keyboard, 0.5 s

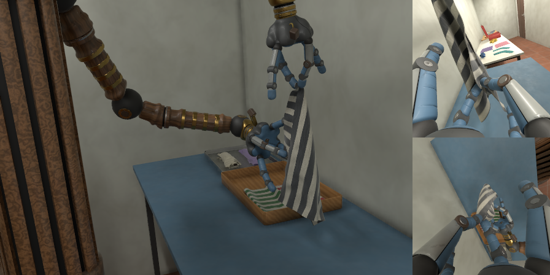R 244 179 1186, 16 99 4, -66 8 75, 0, tips 0 -10 181, 115 0 177, 1 9 181, -121 0 176. L 215 414 1253, 42 14 -90, -80 -40 -44, 0, tips 0 10 176, 116 0 177, 0 -9 176, -115 0 177. Base. Camera 725, -2 26 97, 100 8 0

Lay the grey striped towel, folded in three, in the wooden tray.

L> a6 r4 w13 q1
